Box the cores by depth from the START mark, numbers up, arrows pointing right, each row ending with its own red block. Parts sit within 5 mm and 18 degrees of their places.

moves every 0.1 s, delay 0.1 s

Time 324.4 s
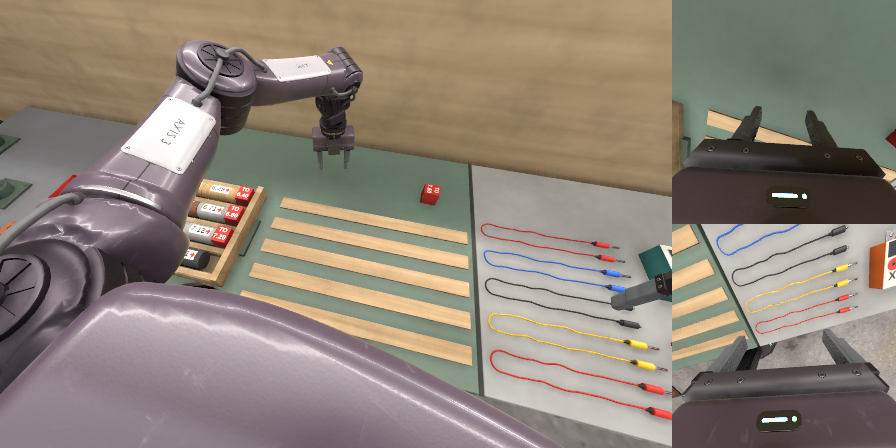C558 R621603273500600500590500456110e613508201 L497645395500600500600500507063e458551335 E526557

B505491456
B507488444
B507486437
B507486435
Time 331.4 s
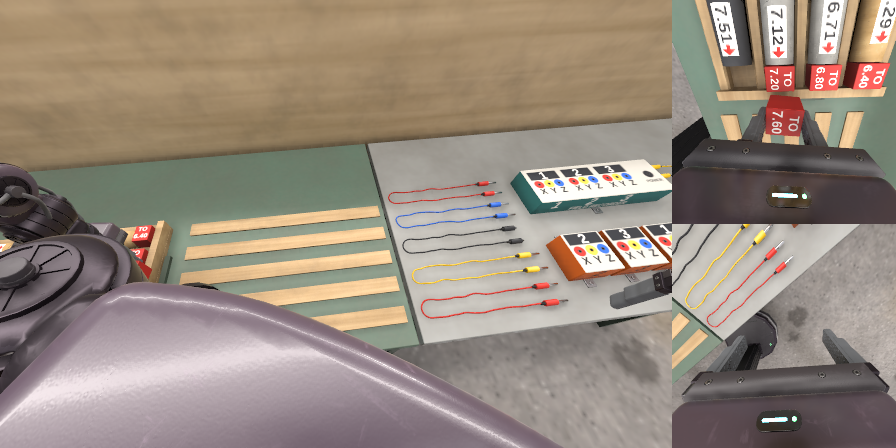C557 R621603274500600500590500456110e613508203 L385640306500600500499500600046e380539239 E526557

L501499499
hold
L501499500
hold
hold
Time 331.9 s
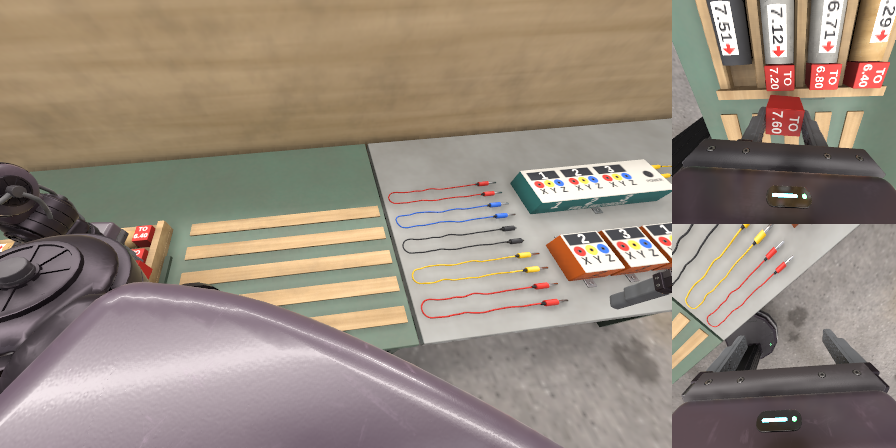C557 R621603274500600500590500456110e613508203 L386639306500600500499500600046e380539239 E526557

hold
B498499505
B491495519
L500499498 B485491534
B482490540
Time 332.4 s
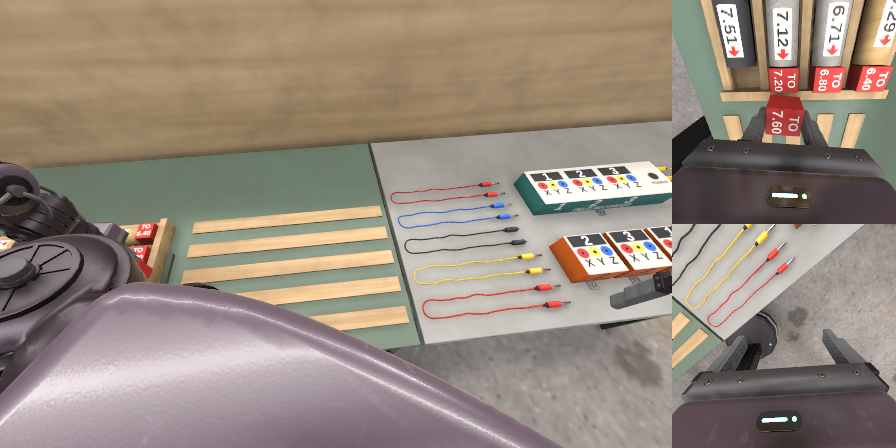C558 R621603273500600500590500456110e613508202 L385640306500600500499500600046e380539238 E526557

B485492532
B492496515
hold
hold
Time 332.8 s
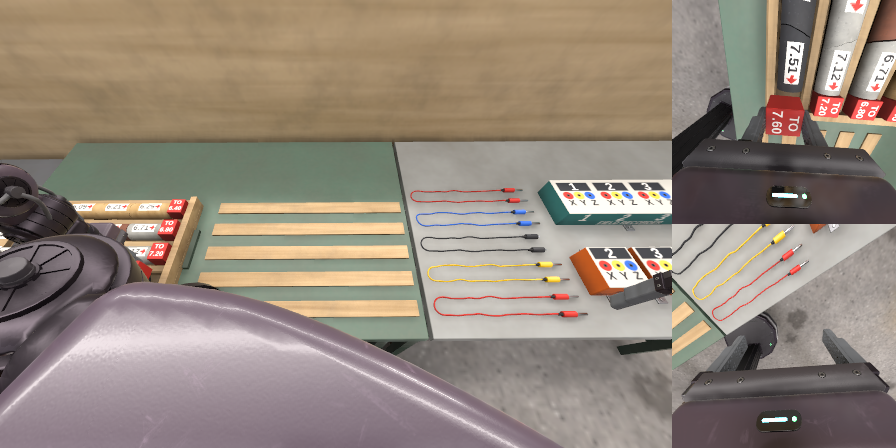C557 R622603274500600501590500456110e614508206 L386639307500600501499499600046e381539242 E526557

hold
hold
hold
hold
